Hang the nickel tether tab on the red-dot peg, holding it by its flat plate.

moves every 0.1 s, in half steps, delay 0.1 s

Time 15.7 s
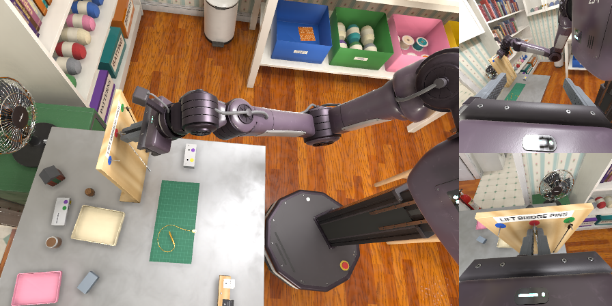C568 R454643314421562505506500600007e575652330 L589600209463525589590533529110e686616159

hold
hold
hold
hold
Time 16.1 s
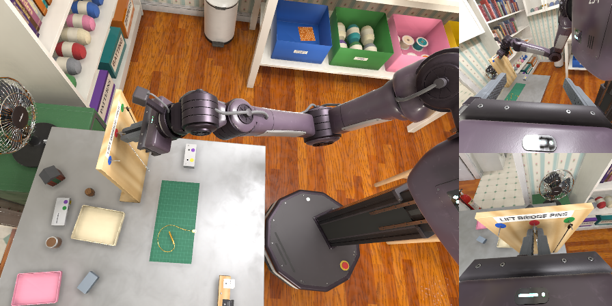C568 R454643314421562505506500600007e575652330 L589600209463525589590533529110e686616159

R502500500
R502502500498500500523
hold
R501500502
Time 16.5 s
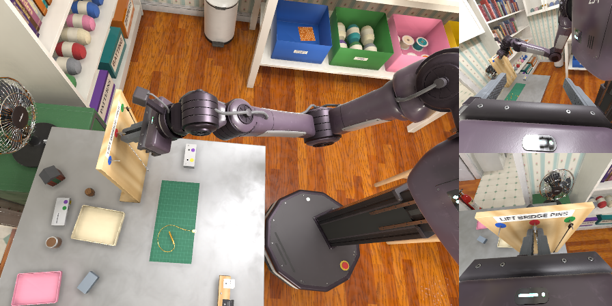C568 R454644314422562505506500600007e575652330 L589600209463525589590533529110e686616159

hold
hold
hold
R503498503
R512498501500500502500
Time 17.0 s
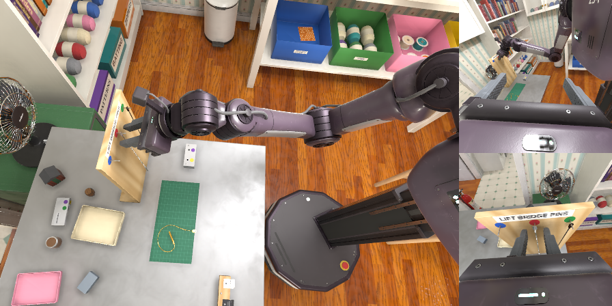C568 R454644314422562505506500600030e575652330 L589600209463525589590533529110e686616159

R527498500501500504500
R550496498501500506500
R568494498500500508500
R583492496500500510500
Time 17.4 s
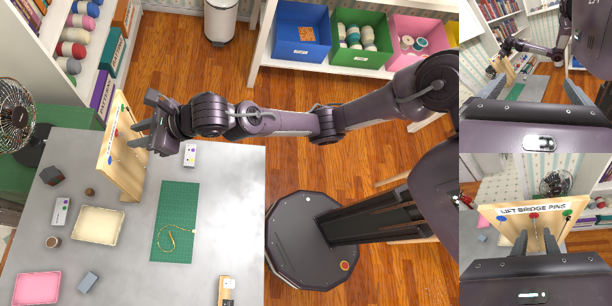C568 R460644314420560505506500600030e581654333 L589600209463525589590533529110e686616159

R585492496502500511500
R564494497
R537496499499500504500e521488542
R514500501500500502500e506492524
